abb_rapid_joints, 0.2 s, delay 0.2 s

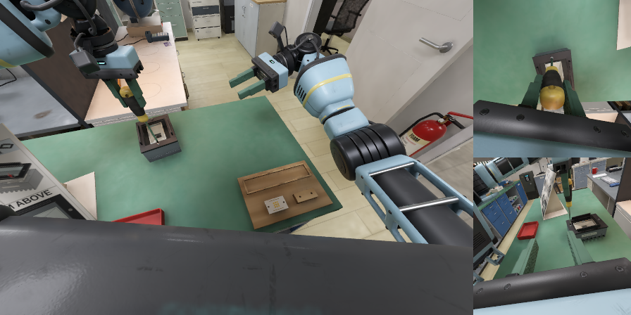R joints 92 0 -29 43 -74 102 -75, 565 27 247, -45 85 -26, 88 47 0, 50. L joints 127 51 -91 96 -79 101 -129, 504 301 235, 0 1 -100, -10 100 1, 33. Torso joints 447. Base. Head 4 55. Camera 162 5 490, 58 4 -82, 6 -100 0
T_ROB_R: MoveAbsJ [91.5,0.3,-28.8,42.7,-73.5,101.9,-74.9], vmax, fine, tool0;
T_ROB_R: g_MoveTo 50.0;
T_ROB_L: MoveAbsJ [126.9,51.5,-90.5,96.1,-79.5,100.6,-129.0], vmax, fine, tool0;
T_ROB_L: g_MoveTo 33.1;
Set_torso [447.0];
Set_base [0.0,0.0,0.0];
Set_head [3.7,54.8];

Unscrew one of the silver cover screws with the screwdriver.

T_ROB_R: MoveAbsJ [91.7,0.3,-28.8,42.5,-73.5,102.0,-74.9], vmax, fine, tool0;
T_ROB_L: MoveAbsJ [129.2,51.7,-93.8,96.5,-78.1,99.0,-76.3], vmax, fine, tool0;
T_ROB_L: g_MoveTo 0.2;
Set_head [3.6,54.7];
